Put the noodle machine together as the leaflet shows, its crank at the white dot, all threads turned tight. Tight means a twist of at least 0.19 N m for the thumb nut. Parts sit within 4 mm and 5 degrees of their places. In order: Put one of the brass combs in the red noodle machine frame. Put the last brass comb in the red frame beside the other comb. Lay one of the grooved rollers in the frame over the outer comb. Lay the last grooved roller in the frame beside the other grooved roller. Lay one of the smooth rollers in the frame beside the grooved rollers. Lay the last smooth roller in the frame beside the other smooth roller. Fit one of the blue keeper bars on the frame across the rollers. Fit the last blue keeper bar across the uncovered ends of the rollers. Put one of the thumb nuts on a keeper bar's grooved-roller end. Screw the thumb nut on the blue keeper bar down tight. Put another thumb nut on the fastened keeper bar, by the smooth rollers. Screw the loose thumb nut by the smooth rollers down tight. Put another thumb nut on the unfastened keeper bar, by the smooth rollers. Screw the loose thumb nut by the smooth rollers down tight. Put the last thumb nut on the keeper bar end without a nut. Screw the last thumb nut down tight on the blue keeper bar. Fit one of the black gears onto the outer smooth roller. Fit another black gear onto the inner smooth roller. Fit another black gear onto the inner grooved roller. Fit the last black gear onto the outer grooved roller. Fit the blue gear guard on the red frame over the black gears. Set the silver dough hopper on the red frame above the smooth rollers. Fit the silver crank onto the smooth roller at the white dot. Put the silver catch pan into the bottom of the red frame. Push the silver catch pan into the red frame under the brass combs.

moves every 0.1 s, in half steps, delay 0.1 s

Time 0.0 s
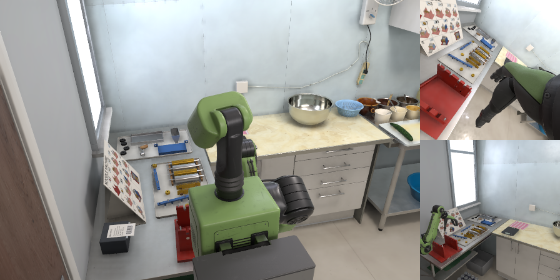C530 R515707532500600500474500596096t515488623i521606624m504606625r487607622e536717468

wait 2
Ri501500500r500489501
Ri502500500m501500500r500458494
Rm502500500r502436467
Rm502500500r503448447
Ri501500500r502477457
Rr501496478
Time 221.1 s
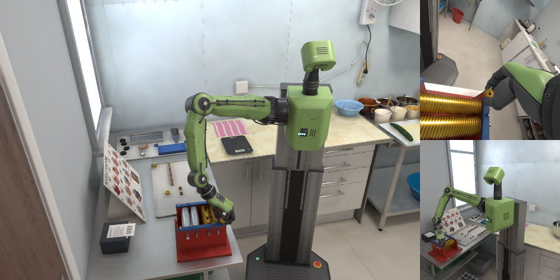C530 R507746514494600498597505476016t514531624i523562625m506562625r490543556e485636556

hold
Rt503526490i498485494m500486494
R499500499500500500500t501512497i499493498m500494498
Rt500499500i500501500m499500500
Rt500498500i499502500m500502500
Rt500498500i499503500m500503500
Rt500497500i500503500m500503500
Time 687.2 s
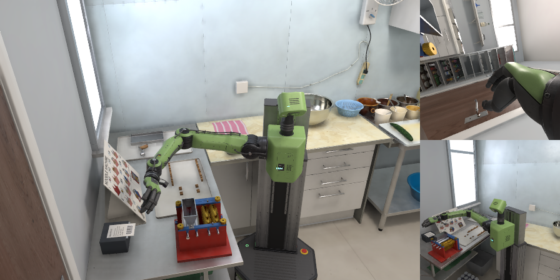C530 R427722504456547423543436436032t515523624i524571625m506570625r490540566e459716625

R445506497466556458500
R453512500469556455500
R459512503472556452500
R469518510478558453500
R475522518485558451500
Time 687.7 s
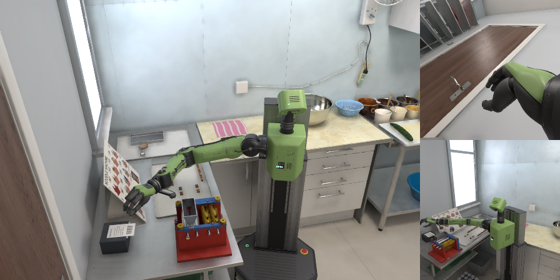C530 R413726506440551439478415451032t515523624i524571625m506570625r490540566e462741618

R491530528490558449500
R503536538498556448500
R518542554505556449500
R529550569512554451500
R540554578516550455500
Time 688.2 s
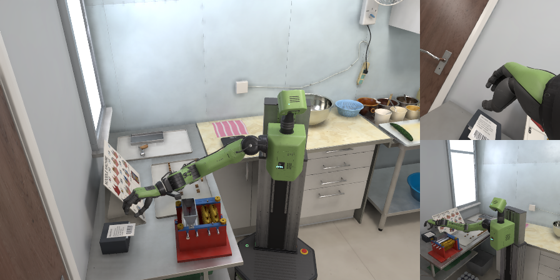C530 R416738519446578469423439479032t515523624i524571625m506570625r490540566e467752603

R545554578518546458500
R540544566518538467500
R531532551515528475500
R517518530509516486500
R507506513
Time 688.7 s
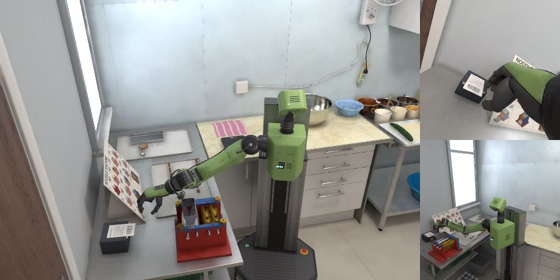C530 R426748534464593493407464499032t515523624i524571625m506570625r490540566e469755599

hold
hold
hold
B500500496
B501500489
B503500478
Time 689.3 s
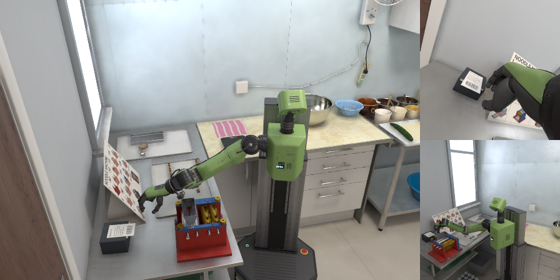C530 R425749537464593494407464500032t515523624i524571625m506570625r490540566e469755601

R499500501 B504500469
B505500460
B506500452
B507500445
B508500438
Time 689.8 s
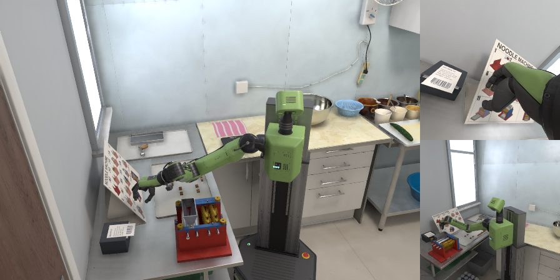C530 R411749561463593500408464515032t515523624i524571625m506570625r490540566e465754617

R500500503 B509500432
B510499427
R501500501500500500500 B510499423
R500500500 B510499421
B510499420
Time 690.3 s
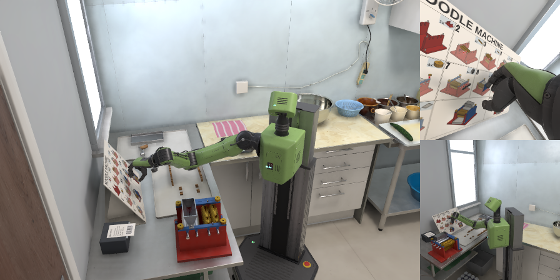C530 R397749607465593510416464540032t515523624i524571625m506570625r490540566e465754647

B510499418
B510499418
B510499420
B510499423
B510499426
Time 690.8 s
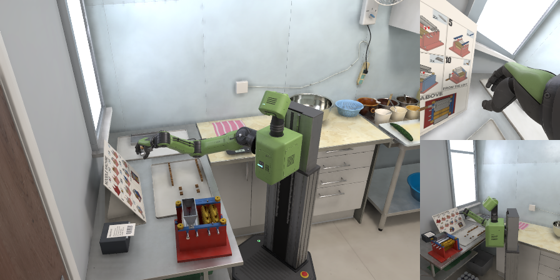C530 R398749661470593520431464563032t515523624i524571625m506570625r490540566e474754678

B509499431
B508499437
B507500443
R501498499 B506500451
B505500458
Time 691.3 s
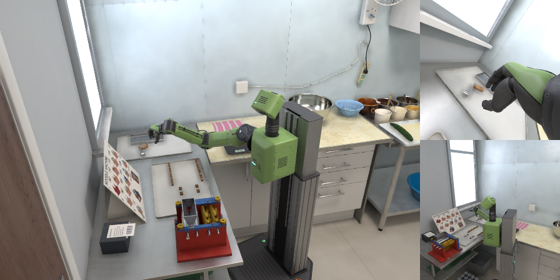C530 R409749699475593527448464577032t515523624i524571625m506570625r490540566e487754699

B505500466
B504500475
R500500497 B502500485
hold
R500500497500500500500
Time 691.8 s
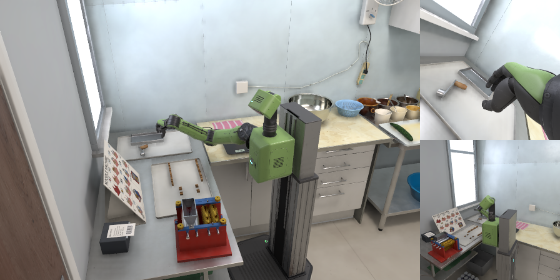C530 R415749712477593528454464581032t515523624i524571625m506570625r490540566e492755705

hold
hold
hold
hold
R483506508497498500500
R461514520494498500500
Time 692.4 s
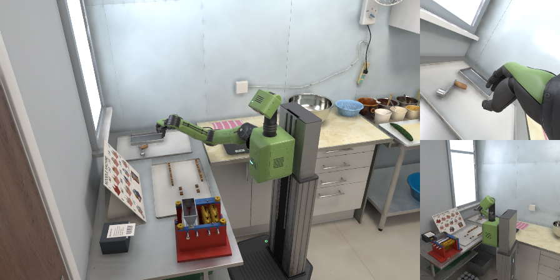C530 R414749712477593528454464581032t515523624i524571625m506570625r490540566e492755704

R438526530492496500500
R420532537490492501500
R409538541490490504500
R405542542490488507500
R412550538491488508500
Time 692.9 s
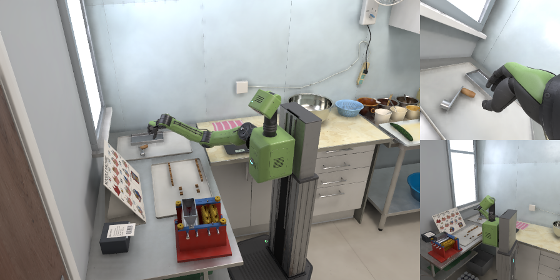C530 R394757721475595518449471581032t515523624i524571625m506570625r490540566e484753696

R428554532493490510500
R455550520494494508500
R478542509
R491524503500498503500
R499508501
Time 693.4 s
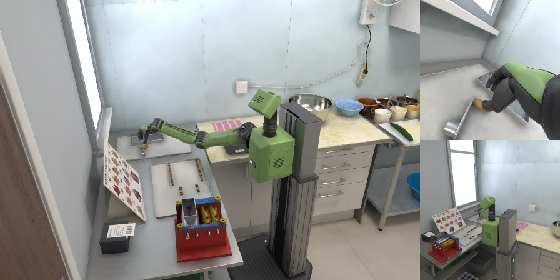C530 R381770726470595511445473579032t515523624i524571625m506570625r490540566e480752692

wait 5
R501500501
hold
hold
hold
R500514497
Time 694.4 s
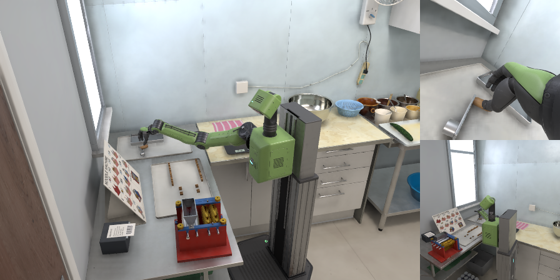C530 R381770727469594511445473579032t515523624i524571625m506570625r490540566e480752692

R500528497
R501534499
R500530500
R500528500499500501500
R500524500
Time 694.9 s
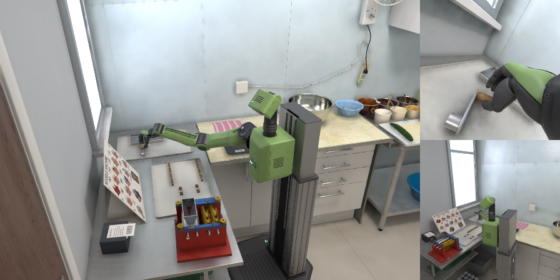C530 R381777726469595511445473579032t515523624i524571625m506570625r490540566e482755692

R500514500
hold
hold
Rt500503500i500496500m500497500
Ri500495500m500496500
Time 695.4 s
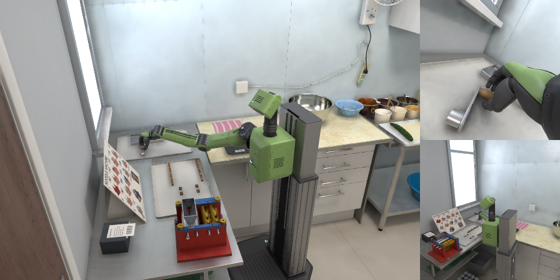C530 R381779726469594510445473579031t515524624i524570625m506570625r490540566e482756692

Rt500504500i500495500m500496500
Ri500495500m500496500
Rt500503500i500495500m500496500
Rt499503500i500495500m500496500
Rt499503500i500499500m500501500
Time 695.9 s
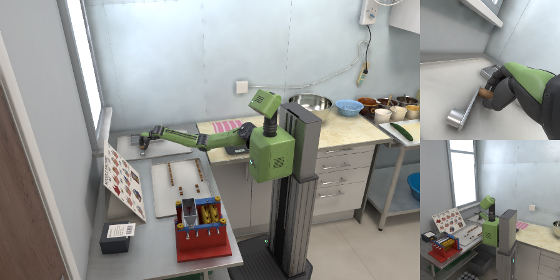C530 R381780726469594510445473579020t515528624i524563626m506564625r490540566e482756692

Rt499500500i500498499m501500500
Rt500506499i499495499m500497499r500500499
Rt501512497i498492498m500493498r500500497
Rt501516495i498490497m499491497
Rr500500497
Rt501516495i499489497m500492497r500500497
Rm500492497
Rr500500497
R501498499r500501497
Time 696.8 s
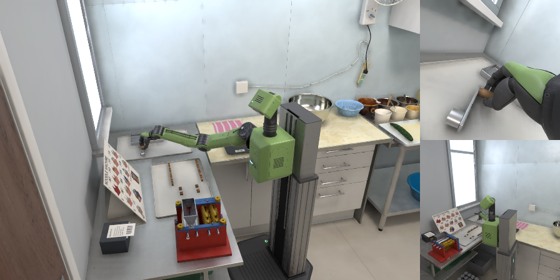C530 R381780726469594511445473579017t516530624i524561626m507563625r490540561e482756692

R501484499
R499468499r500501497
R499456499
R501452499501500499500
R503446494503496494500t502517495i498491497r500501499
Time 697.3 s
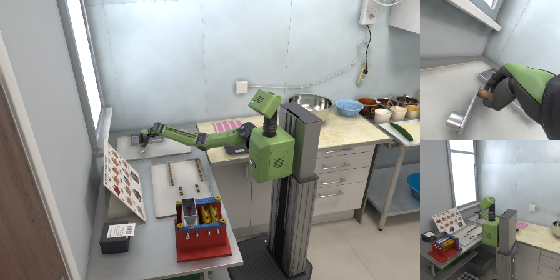C530 R381772726469595511445473579017t515529624i524561626m507563625r490541557e481753692

R505440487505490487500
R511440468512478472500
R519446453518464458500
R525454444520454451500
R527462444520450451500
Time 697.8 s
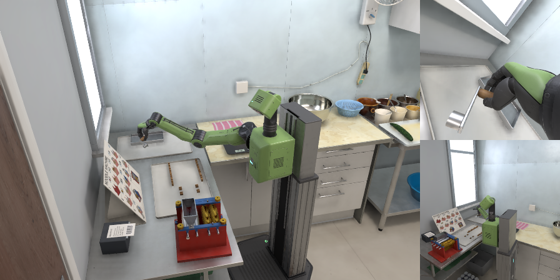C530 R386758717494598519421483559017t515529624i524561626m506563625r490542556e475746688

R529466446520448451500
R529468446517446454500
R529468446516444455500
R529472446514442457500
R529474451513444461500
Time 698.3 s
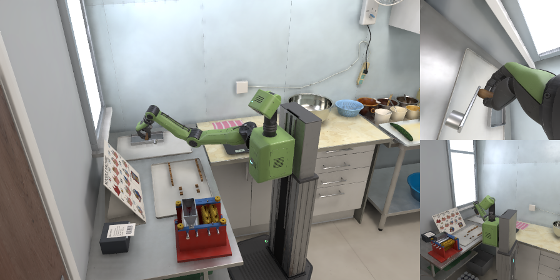C530 R394749704519590539402516512017t515529624i524561626m506562625r490542556e469740679

R526476457511448465500
R521480467508460473500
R516486477505472482500
R508494488502484490500
R502498496
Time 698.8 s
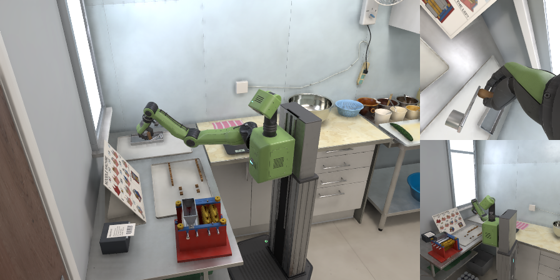C530 R399744696522582552409537482017t515529624i524561626m506562625r490542556e467737674

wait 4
R503500500
Rt503517495r500501499
hold
R503498500500500500500
hold
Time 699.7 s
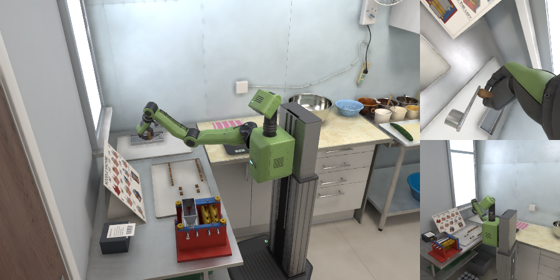C530 R399745696523582552409537482017t516529624i524561626m506562625r490543555e467737674

hold
R500494500
R500486500e500484500
R500474500e500472500
R501464499e500462500
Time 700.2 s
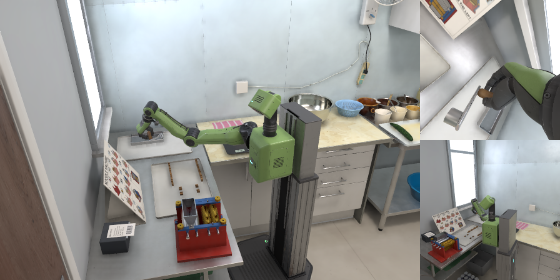C530 R399742696523582552409537482017t516529624i524561626m506562625r490543555e467734674

R501456499t501517495m499494498e499458499
R500448497e499452499
R499448499e499450499
R500450500e499452499
R500452500e500454500
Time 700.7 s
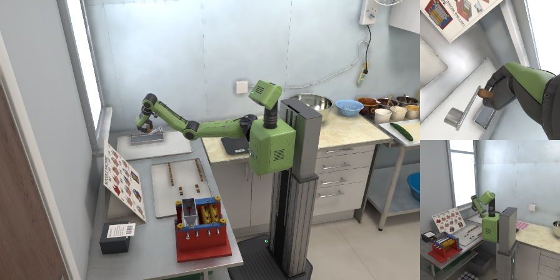C530 R399730696523583552409537481017t516529624i524561626m506562625r490543555e466722674

R500454500e500454500
R501452499e500454500
R501452499e500454500
R500454500e500454500
R500454500e500454500
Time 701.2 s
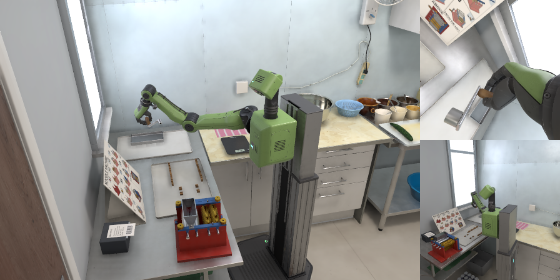C530 R399717696523583552409537481017t516529624i524561626m506562625r490543555e466709674

R500456500e500456500
R500452497e500454500
R500454497e500454500
R501454499t500517495m500494498e500454500
R500452500e500454500
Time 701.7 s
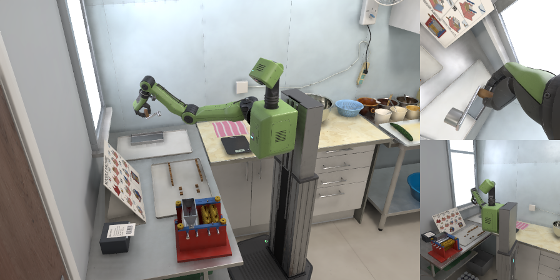C530 R399705696523583552409537481017t516529624i524561626m506562625r490543555e466697674

R500454500e500454500
R500454500e500454500
R501454499e500454500
R501456499e500456500
R500466500e500462500
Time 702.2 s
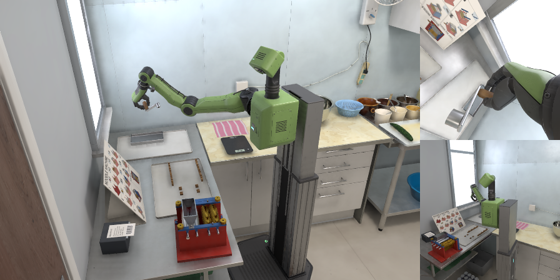C530 R399692696523583552409537481017t515529624i524561626m506562625r490543555e466684674

R500476500e500474500
R501488499e500486500
R501496499
hold
hold
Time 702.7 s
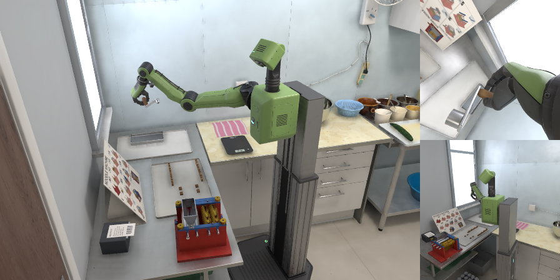C530 R399689696523582552409537482017t515529624i524561626m506562625r490543555e467681674

hold
B500500501
B500500507
B499500516
B498500525
R500498494 B498500532
B498500540
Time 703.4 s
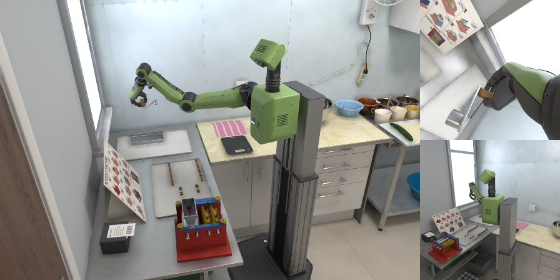C530 R396688687520582553410537477017t515529624i524561626m506562625r490543555e463681667

B498500547
B497500554
B497500560
R503498497 B496500565
B496500570
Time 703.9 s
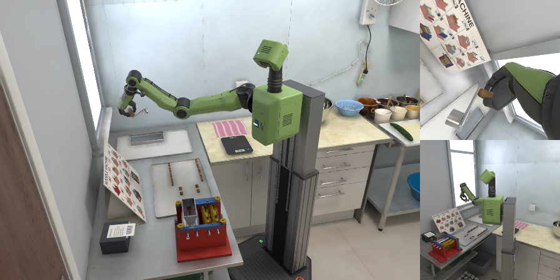C530 R386688650509582556416537459017t515529624i524561626m506562625r490543555e457681643

B496500575
B496500578
R500500497 B495500580
B495500582
B496500583
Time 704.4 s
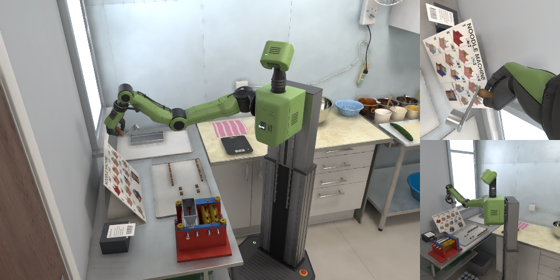C530 R386689595493582556431537437017t515529624i524561626m506562625r490543555e456681608

B496500584
B495500584
B495500582
B496500580
B496500576
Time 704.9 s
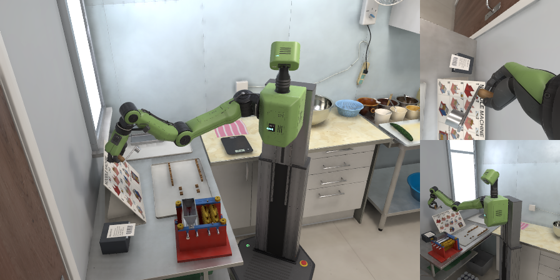C530 R404689539476582551454537419017t515529624i524561626m506562625r490543555e466681572

B496500572
B496500568
B496500562
Ri498490496 B496500556
R500496503 B497500550
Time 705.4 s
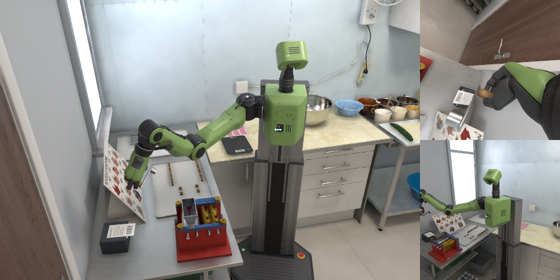C530 R431689498464582544476537410017t515529624i524561626m506562625r490543555e482681547

B498500542
R499498501 B498500534
B498500527
B499500519
R499498501 B500500511
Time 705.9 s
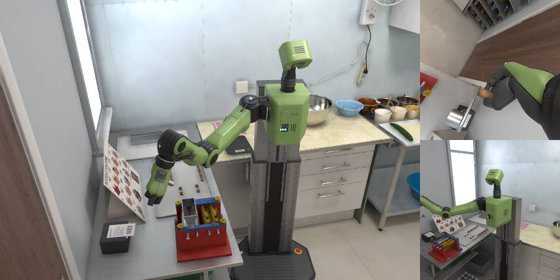C530 R449688480458582538488537408017t515529624i524561625m506562625r490543555e491681537

R499498501
hold
R499500501
hold
hold
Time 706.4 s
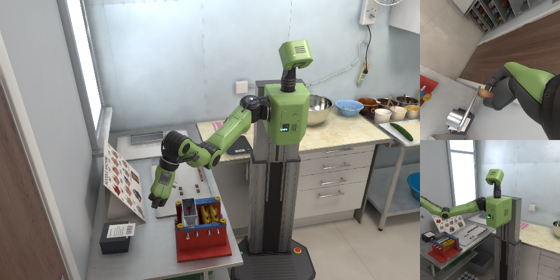C530 R450688479458582538489537408017t515529624i524561625m506562625r490543555e492681536

hold
R510522493508490500500
R522548485517478498500
R535574479527464497500
R543592473533454497500
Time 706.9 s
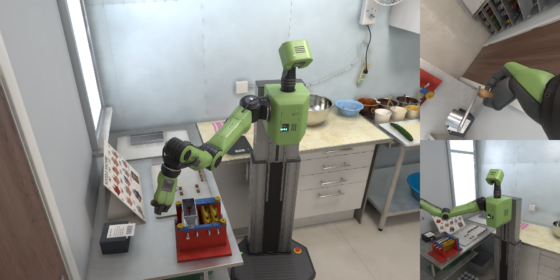C530 R454698476453578540504548412017t515529624i524561625m506562625r490543555e495683535

R550604472534448496500
R553606475533446494500
R554606479531444495500
R557608482528442495500
R557606485527442494500
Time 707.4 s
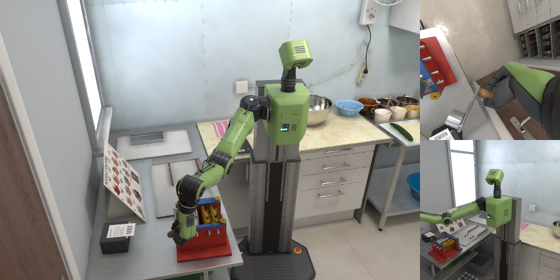C530 R467726470436569534545569443017t515529624i524561625m506562625r490543555e506691531

R557606491526444492500
R554606499524444494500
R553610510523446492500
R546606526524452494500
R535600541523460495500
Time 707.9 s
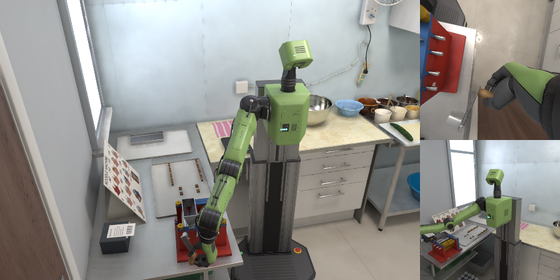C530 R481756471428568515567574490017t515529624i524561625m506562625r490543555e515701532

R519588559523474498500
R503570571520488501500
R495542562514496503500
R494516544507498504500
R496502520
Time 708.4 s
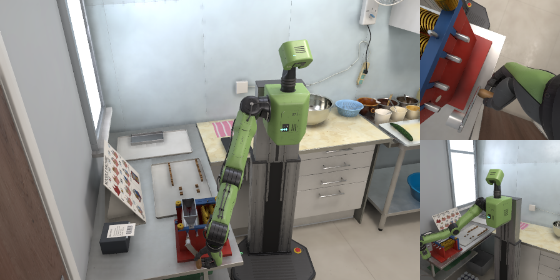C530 R483772486425565515566574510017t515529624i524561625m506563625r490543555e516716542

R498500507
hold
hold
hold
hold
R501496499
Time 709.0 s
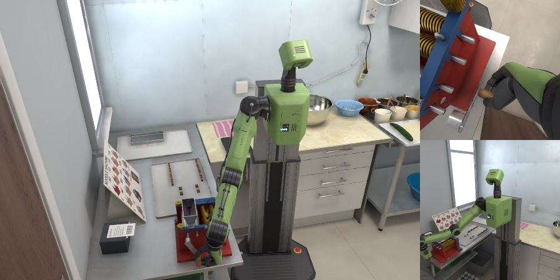C530 R482772487425564515566574510017t515529624i524561625m506563625r490543555e516717543

hold
hold
hold
R498502507497500503500
R498504513496500504500
R497502514496500504500t503517495m500493497
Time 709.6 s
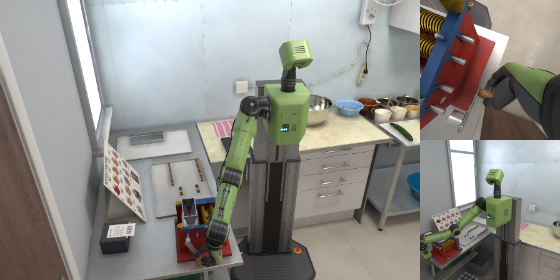C530 R482772487424564514565575509017t515529624i524561625m506563625r490543555e515719545

R497500511496500504500
R497502511
R497500511500500503500
R497500511500500503500
R497500511
